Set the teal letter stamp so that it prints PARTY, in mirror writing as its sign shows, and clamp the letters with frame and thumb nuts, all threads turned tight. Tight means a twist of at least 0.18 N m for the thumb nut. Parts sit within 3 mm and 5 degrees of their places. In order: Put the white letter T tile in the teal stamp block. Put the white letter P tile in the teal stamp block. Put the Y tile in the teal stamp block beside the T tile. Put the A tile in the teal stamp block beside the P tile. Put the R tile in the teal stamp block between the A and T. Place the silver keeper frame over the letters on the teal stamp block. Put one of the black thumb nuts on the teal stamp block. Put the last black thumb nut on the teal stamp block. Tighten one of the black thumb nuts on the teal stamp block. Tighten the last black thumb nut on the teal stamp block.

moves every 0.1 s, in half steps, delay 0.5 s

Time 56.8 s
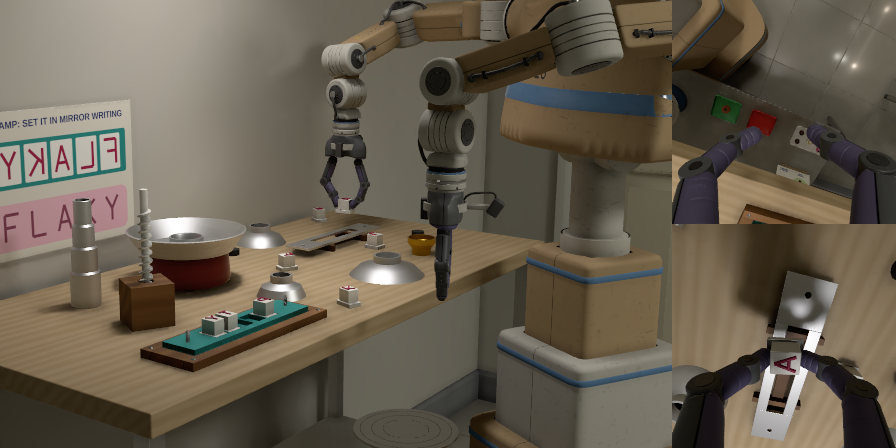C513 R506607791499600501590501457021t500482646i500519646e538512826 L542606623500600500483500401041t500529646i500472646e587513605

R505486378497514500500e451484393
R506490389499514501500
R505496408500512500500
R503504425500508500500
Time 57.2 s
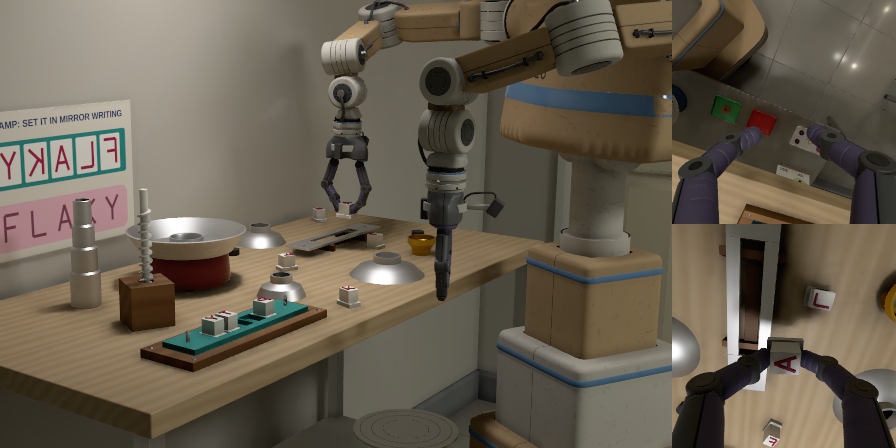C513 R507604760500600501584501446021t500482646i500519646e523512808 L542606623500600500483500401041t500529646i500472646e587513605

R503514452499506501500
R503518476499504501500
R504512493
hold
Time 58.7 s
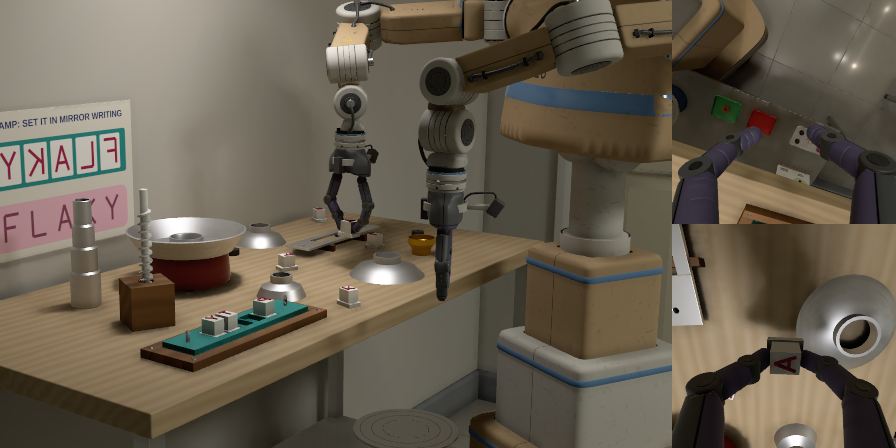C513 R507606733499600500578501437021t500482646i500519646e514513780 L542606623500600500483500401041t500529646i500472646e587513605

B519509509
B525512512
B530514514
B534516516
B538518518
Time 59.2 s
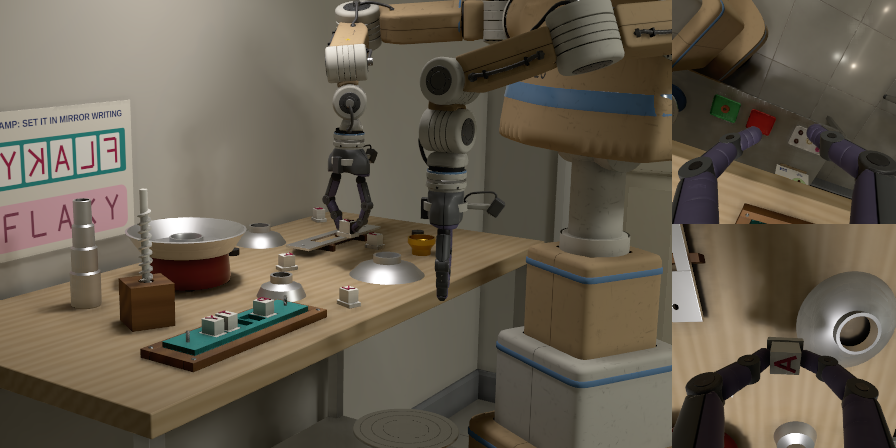C513 R505606729499600500579501438021t500482646i500519646e511513777 L541606620500600500485500401041t500529646i500472646e586513603

B541519520
B543520521
B543520521
B541519520
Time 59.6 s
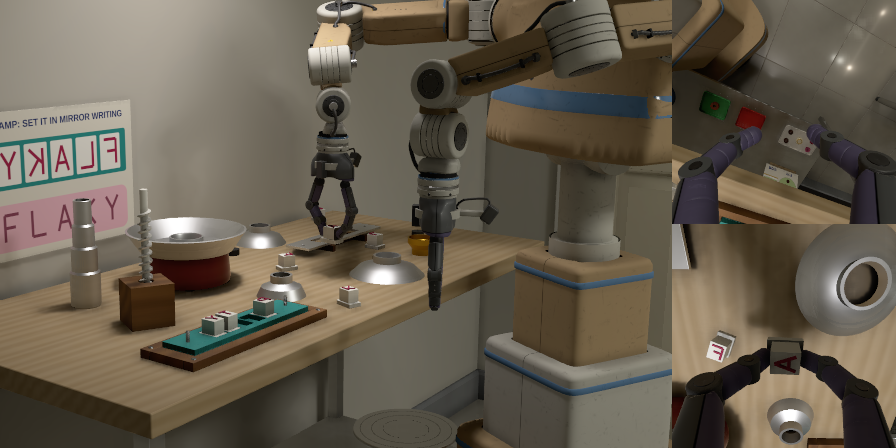C513 R495606713499600500581501442021t500482646i500519646e501513762 L536607605500600500489500401041t500529646i500472646e582513592

B539519519
B537518518
B533516516
B529513514
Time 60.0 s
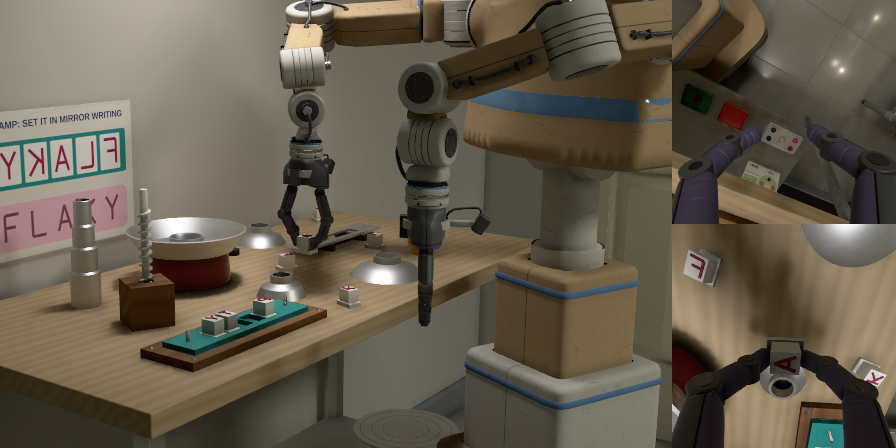C513 R483606689499600501585501447021t500482646i500519646e486513740 L530607584500600500495500400041t500529646i500472646e577513574

B524511511
B518508509
B511505505
hold
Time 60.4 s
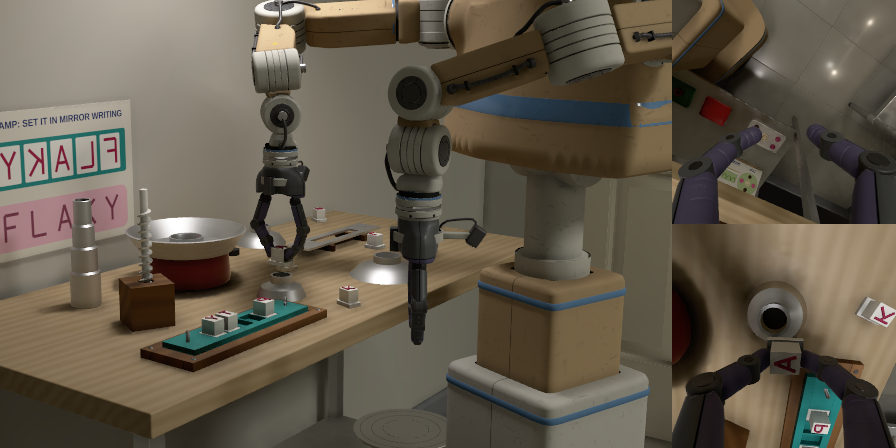C513 R475606671499600500587501450021t500482646i500519646e474513719 L527607568500600500499500400041t500529646i500472646e574513558

hold
R503496500
R499496483500502500500
R498496460500504500500
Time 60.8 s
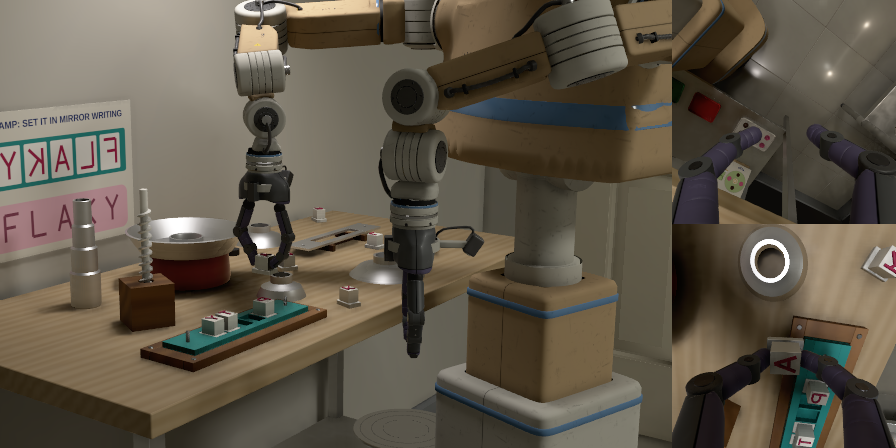C513 R471606660499600501588501453021t500482646i500519646e468513709 L525607559500600500502500400041t500529646i500472646e573513550

R497492435500506500500
R496490418500508500500
R496490412500508500500e522486407
R496492418499508501500e525486410
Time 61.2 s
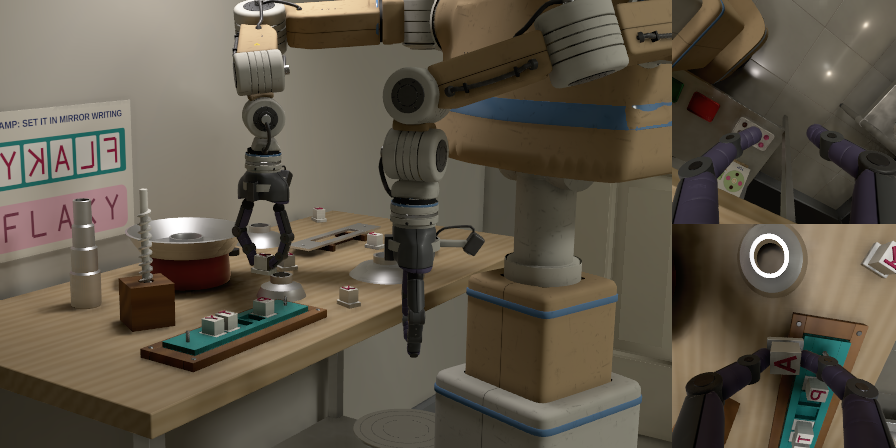C513 R471606660499600500588501452021t500482646i500519646e469513707 L525606560500600500502500400041t500529646i500472646e573513550

R495496431499508501500
R498508452499506501500
R500528473499504501500
R501542487499504501500
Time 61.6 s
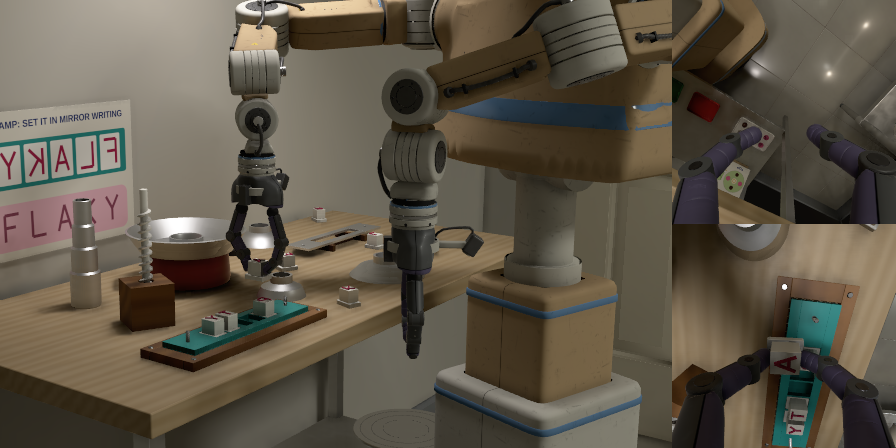C513 R469605644500600501585500448021t500482646i500519646e471512692 L525607559500600500502500400041t500529646i500472646e573513550

R503542497
R503530500
R503514503
hold
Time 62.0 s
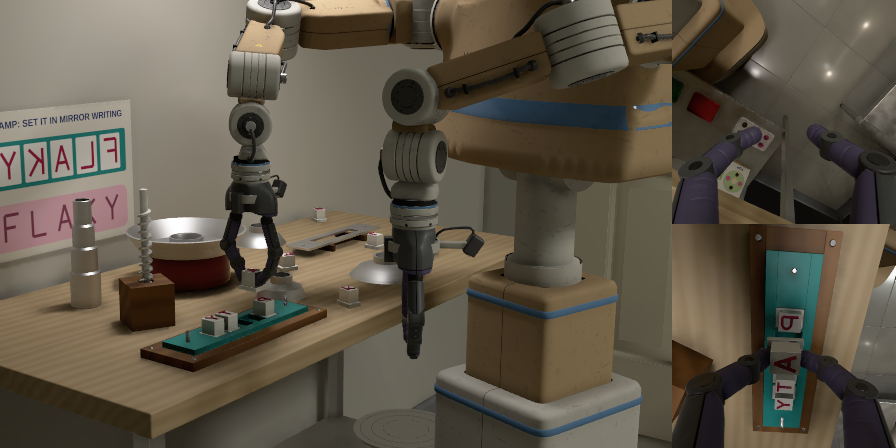C513 R468609633500600501583501444021t500482646i500519646e476513680 L525607559500600500502500400041t500529646i500472646e573513550

hold
R501498501
R501502501
R501504501
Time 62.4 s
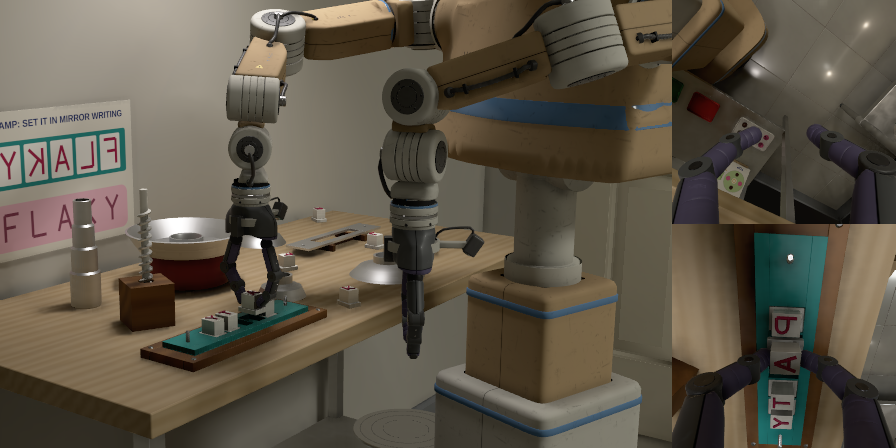C513 R468615632499600500582501443021t500482646i500519646e478518678 L525606559500600500502500400041t500529646i500472646e573513550

R501504501
R503504503
R503506503
R503506503
R503508503
